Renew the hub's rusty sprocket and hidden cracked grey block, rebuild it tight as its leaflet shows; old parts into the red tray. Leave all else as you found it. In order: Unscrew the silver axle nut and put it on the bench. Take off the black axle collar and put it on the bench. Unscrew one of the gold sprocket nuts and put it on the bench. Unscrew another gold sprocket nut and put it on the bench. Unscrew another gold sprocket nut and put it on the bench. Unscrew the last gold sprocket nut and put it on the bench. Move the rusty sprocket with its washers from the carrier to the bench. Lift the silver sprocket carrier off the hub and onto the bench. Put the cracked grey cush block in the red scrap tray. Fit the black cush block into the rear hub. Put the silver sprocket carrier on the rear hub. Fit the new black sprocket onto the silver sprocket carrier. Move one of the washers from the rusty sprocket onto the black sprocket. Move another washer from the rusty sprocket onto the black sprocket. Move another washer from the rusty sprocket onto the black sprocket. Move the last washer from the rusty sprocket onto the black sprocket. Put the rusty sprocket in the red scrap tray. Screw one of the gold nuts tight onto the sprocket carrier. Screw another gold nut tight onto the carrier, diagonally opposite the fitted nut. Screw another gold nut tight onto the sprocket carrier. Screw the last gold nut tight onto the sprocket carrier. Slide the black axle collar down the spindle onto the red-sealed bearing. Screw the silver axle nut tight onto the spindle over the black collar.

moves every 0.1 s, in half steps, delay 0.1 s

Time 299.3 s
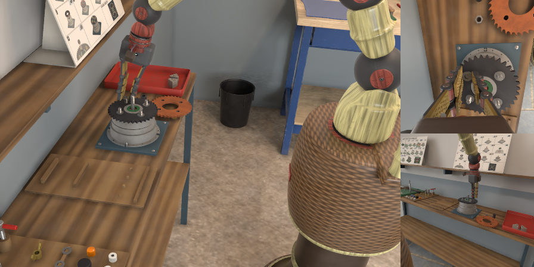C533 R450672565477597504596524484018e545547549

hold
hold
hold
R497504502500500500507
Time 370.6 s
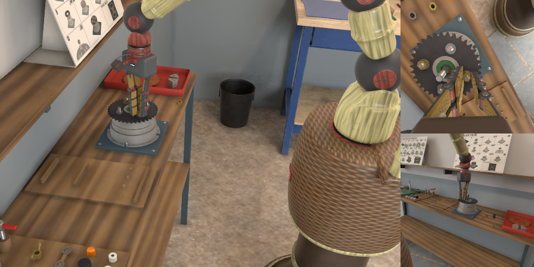C533 R462674545500600500577500436016e543548541

hold
hold
R495504503500498500510
R492504502500498500508
R491504501
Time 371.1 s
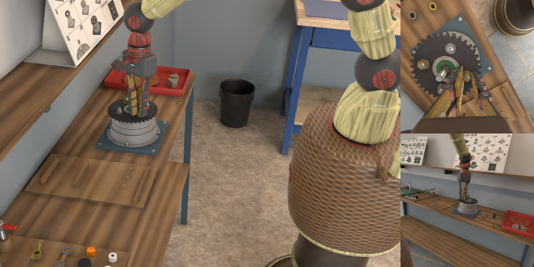C533 R462674545500600500577500437016e543548541

R491504501500492500500
R494504501500454500500
R498504501500412500500
R499504503500392500500
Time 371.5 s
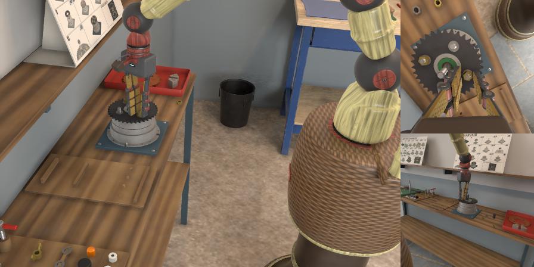C533 R461674545500600500590500457024e544548541

R498504504500390500500
R498504504500390500500
R497504502499388498500
R497504502499388498500
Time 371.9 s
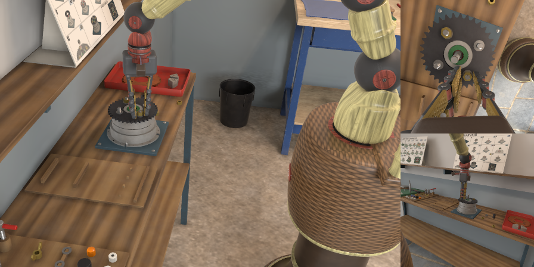C533 R462674545499600500593501538024e544548541

R498504504500390500500
R498504504500390500500
R498504504500388500500
R496504505500388500500
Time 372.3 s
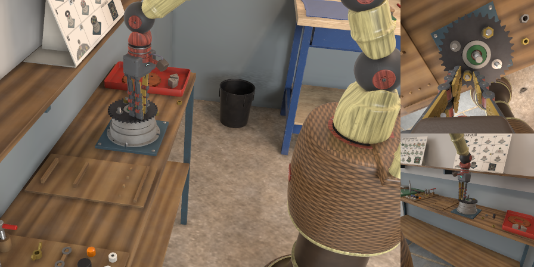C533 R462674545500600499534501594024e544548541

R496504505502390499500
R497504502502390499500
R497504502499390498500
R495504503499390498500
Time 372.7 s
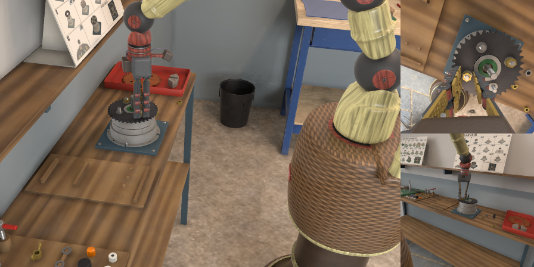C533 R462674546500600499453501588024e543548541

R495504503500388500500
R497506502500388500500
R497504502500390500500
R495504503500390500500
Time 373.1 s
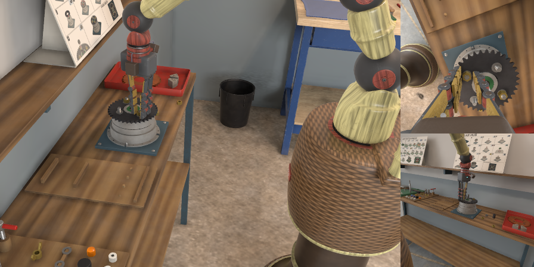C533 R462674546501600499403501524024e543548541

R495504503500396500487
R497506502500436500500
R497504502500478500500
hold
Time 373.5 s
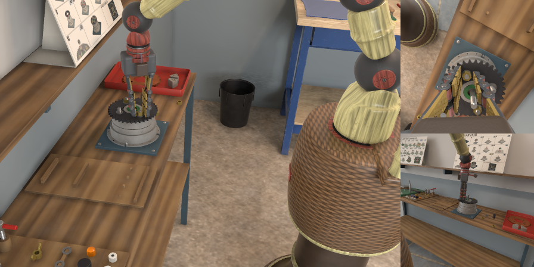C533 R462674546500600500406500465024e543548541

R497504502499508498500
R497504502499548498500
R496504505500588500500
R498504504500608500500
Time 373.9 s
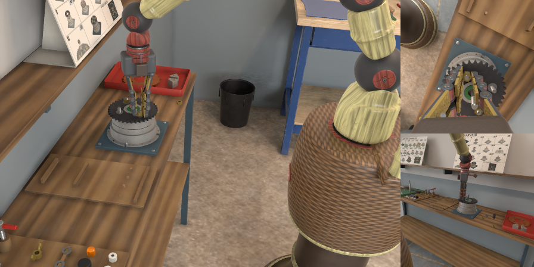C533 R462674546501600499400500498017e543548541

R498504504500612500493
R498504504499610498504
R499504503499610498500
R499504503499612498500
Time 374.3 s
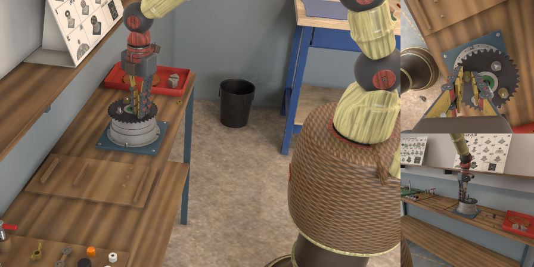C533 R462674546500600499424501565016e543548541

R498504501499612498500
R498504501499610498500
R497504499499610498500
R497504499499612498500
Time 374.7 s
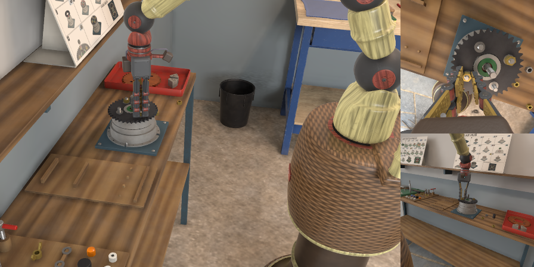C533 R462674546500600499498501600016e544548541

R497504499499612498500
R496504498497610499500
R495504499497610499500
R495504499498612501500
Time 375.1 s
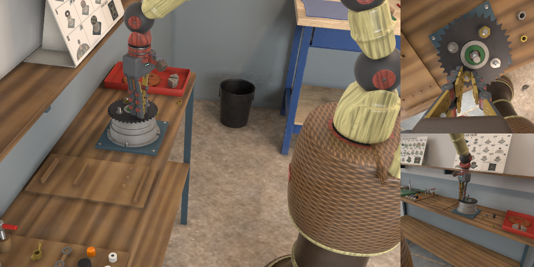C533 R462674546500600500573501569016e544548541

R495504499500612500500
R493504500500610500500
R493504500498610501500
R491504501498612501500
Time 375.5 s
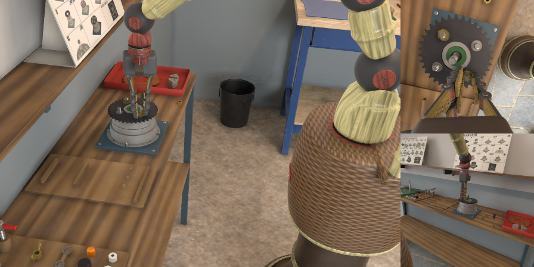C533 R462675546500600500598500482016e543548541

R491504501498604501500
R491504501498564501500
R491504501498522501500
R492504502500504500500
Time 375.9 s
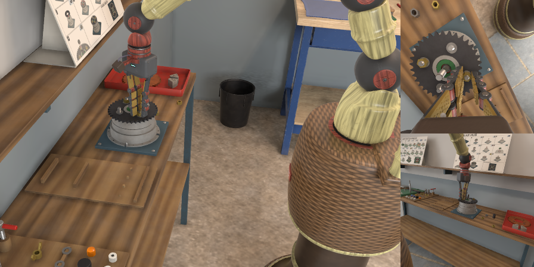C533 R462675545500600500578500437016e543548541

hold
hold
R499502505
hold
